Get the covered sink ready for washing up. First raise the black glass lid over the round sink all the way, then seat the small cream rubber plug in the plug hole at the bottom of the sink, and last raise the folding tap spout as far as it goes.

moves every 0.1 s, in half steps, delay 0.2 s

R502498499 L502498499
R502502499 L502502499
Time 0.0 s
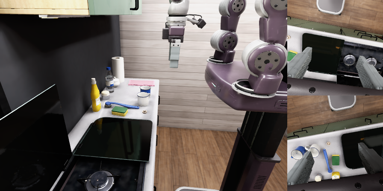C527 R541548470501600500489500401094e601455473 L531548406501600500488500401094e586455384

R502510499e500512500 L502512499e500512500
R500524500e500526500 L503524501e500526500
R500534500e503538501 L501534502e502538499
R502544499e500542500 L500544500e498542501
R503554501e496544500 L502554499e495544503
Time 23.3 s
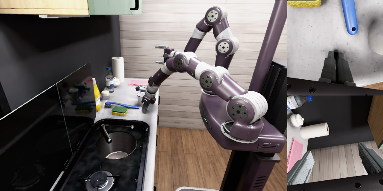C527 R527570550429509570494400507094e595506484 L507654495475596514548500588008e552555442

hold
L499474494
L494448487
L484426470498492501500
L477426453498482501500
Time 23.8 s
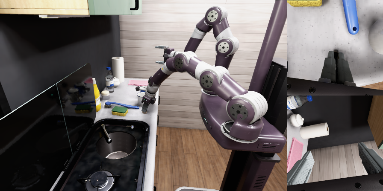C527 R527570550429509570494400507094e595506484 L506651494474596514548500588008e552551440

L471444445500474500500
L470468443499472498500
L468484440499470498500
L465490435498466501500
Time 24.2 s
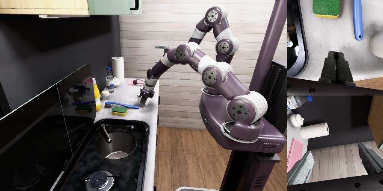C527 R527570550429508570495400507094e595506484 L502639487473595511538500592008e552543435

L462494429498464501500
L461494428500464500500
L462500425500464500500
L461504423499462503500
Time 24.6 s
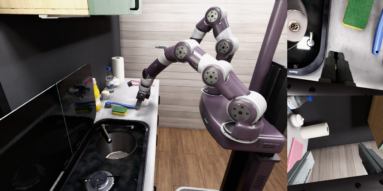C527 R527570550429509570494400507094e595506484 L494637474471596504516500599008e549540430

L459506424499462503500
L460510426500462500500
L459516424500462500500
L459518424498464501500
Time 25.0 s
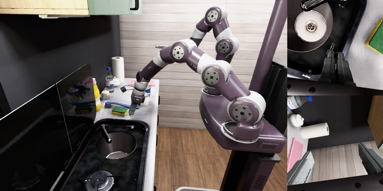C527 R527570550429509570494400507094e595506484 L485638457471596496485500599008e542540423

L461522423498464501500
L464522428500466500500
L471518440501472502500
L479512457499480503500
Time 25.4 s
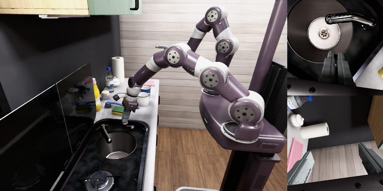C527 R527570550429509570494400507094e595506484 L476643441474596488460501591008e536544418

L490506476498488501500
hold
hold
L502498499
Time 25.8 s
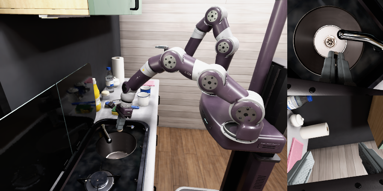C527 R527570550429509570494400507094e595506484 L472645434475595484448501586008e533546416

L501502497
L501524495
L502550492
L500576488503500501500
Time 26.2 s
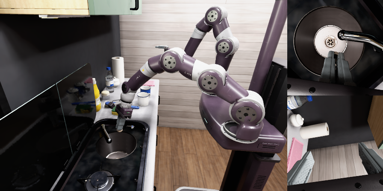C527 R527570550429509570494400507094e595506484 L472646434475595484448501585008e533547416

L498592485
L497596483
L497594483
L492584484
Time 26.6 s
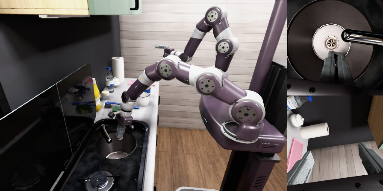C527 R527570550429509570494400507094e595506484 L472660432476596484448501585008e529556416

L490578483
L489572481
L488566484
L490556487
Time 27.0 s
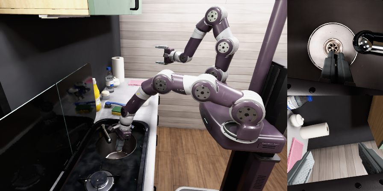C527 R527570550429509570494400507094e595506484 L470681428476596485448501585008e525575415

L493542492
L498522497
hold
hold
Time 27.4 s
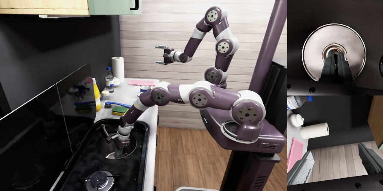C527 R527570550429509570494400507094e595506484 L468692426475596485448500585008e524585414

L502498499
hold
L502502499
L502506499
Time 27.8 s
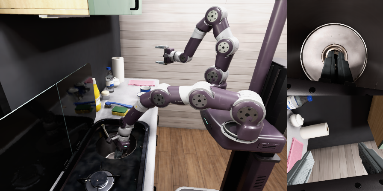C527 R527570550429509570494400507094e595506484 L468692426475596485448500585008e524585414

L502510499
L502510499
L502510499
L502508499
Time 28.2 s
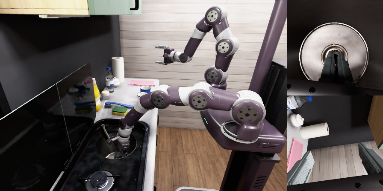C527 R527570550429509570494400507094e595506484 L468694426475596485448500585008e524586414

L502510499
L502510499
L502508499
L502508499
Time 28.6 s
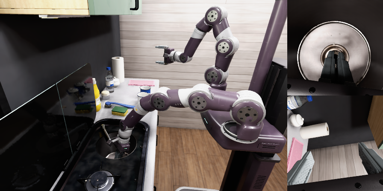C527 R527570550429509570494400507094e595506484 L468697426475596485448500585008e524590414

L502508499
L502508499
L501508497
L501512497
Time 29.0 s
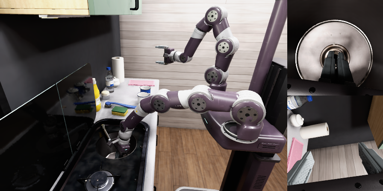C527 R527570550429509570494400507094e595506484 L468698426475596485448500585008e525591414

L501516497
L502518496
L502522496
L502526496
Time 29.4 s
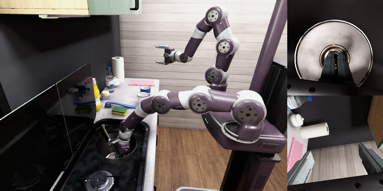C527 R528569550429508570495400507094e595506484 L468698427475595485448500585008e525593414

L502530496502502499500
L499502498502500499500
hold
L501502497500500500500
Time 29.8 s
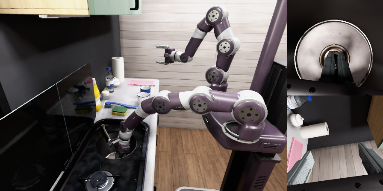C527 R528569550429508570495400506094e595506484 L468698427474595485448499586008e525593414

hold
hold
hold
hold
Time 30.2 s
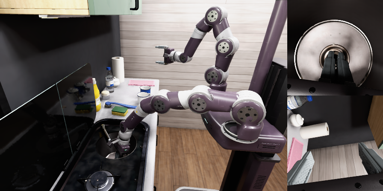C527 R527570550429509570494400507094e595506484 L468698427475596485448500585008e525592414

L503500498
hold
L503498498
hold
L503496498
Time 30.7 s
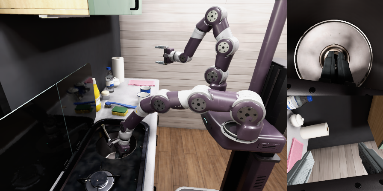C527 R527570550429509570494400507094e595506484 L468698427474596485448499585008e525592414

hold
L502494496
hold
hold
L502498499
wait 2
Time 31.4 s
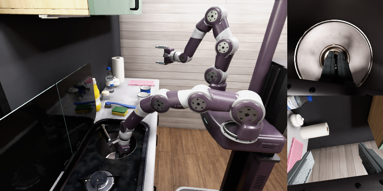C527 R527570550429509570494400507094e596506484 L468698427474596485448499586008e525591414

hold
L503498498500500500510
L503498498500500500507
hold
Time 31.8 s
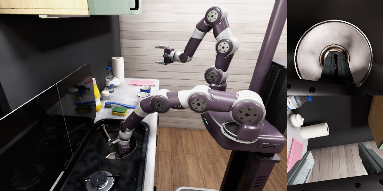C527 R527570550429509570494400507094e595506484 L468698427474596485448499586012e525591414

hold
L502492499
L504470500502500499500
L509450504504498500500
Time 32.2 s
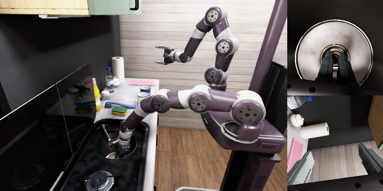C527 R527570550429509570494400507094e595506484 L468698426474596485448500586015e525591414

L517438509513492502500
L521438511523488503500
L517450509530484503500
L508464505532482502500
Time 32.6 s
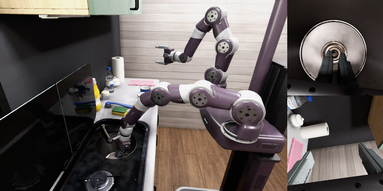C527 R527570550429509570494400507094e595506484 L470688428474596490445494584015e524576414

L498472501534482503500
L494476501534482503500
L493480497530484503500
L491482496525486503500
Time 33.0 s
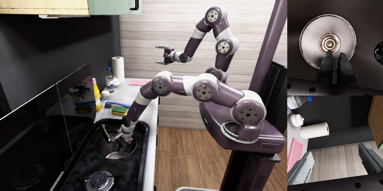C527 R527570550429509570494400507094e595506484 L471681430472596509436474572015e523567408

L491484496525486503500
Re498500501 L491482496530484503500e540528457
Re497500502 L489480497534482505500e549536457
Re497500502 L492482495534480505500e547540458
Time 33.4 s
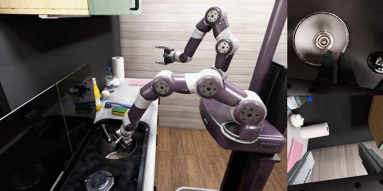C527 R527570550429509570494400507094e595506484 L469678429468592523429460558015e527569401

L491484496533482504500
Re497500502 L491484496534482503500e539544465
L490486495531484505500
Re497500502 L492486495525486503500e533538478
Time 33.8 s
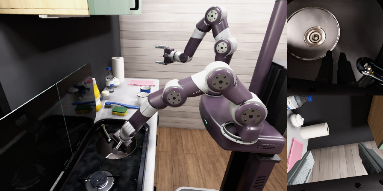C527 R527570550429509570494400507094e595506484 L466674429460583539424446537015e536576393

L496490498518490503500
L499494498
hold
hold
